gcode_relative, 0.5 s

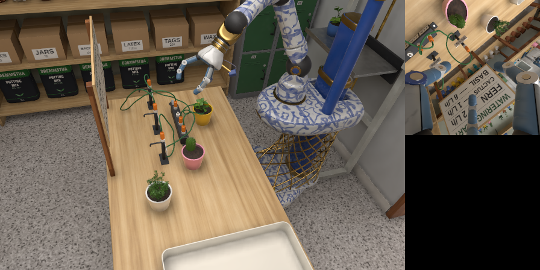R 607 196 314, 64 25 -73, 63 37 68, 89, tips 0 -53 147, 45 26 146, -46 26 147. Base. Camera 826 1039 953, -21 -67 -71, -97 26 5

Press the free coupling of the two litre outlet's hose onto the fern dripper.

M2
